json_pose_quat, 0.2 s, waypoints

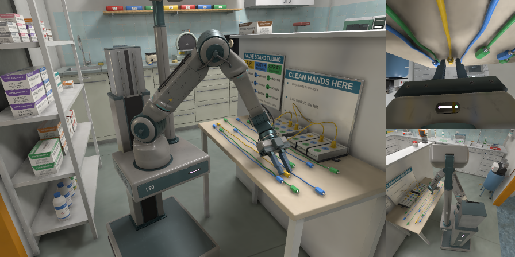R 441 351 723, 74 -17 -65, 22 98 0, 24. Base. Camera 884 -295 1193, -79 48 -37, 53 84 -5
{"arm": {"position": [0.441, 0.351, 0.723], "rotation": [0.418, 0.101, 0.902, -0.046], "gripper": 0.024}, "base": [0.000, 0.000, 0.000]}

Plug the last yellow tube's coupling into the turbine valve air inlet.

{"arm": {"position": [0.441, 0.351, 0.724], "gripper": 0.000}}
